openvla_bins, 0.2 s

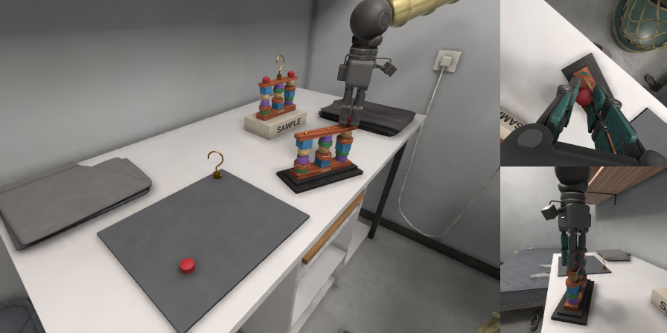R 269 -135 725, -1 86 52, -34 48 -81, 23. Camera 1204, 1 -86 -52

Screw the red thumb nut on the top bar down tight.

128 128 128 127 196 169 29
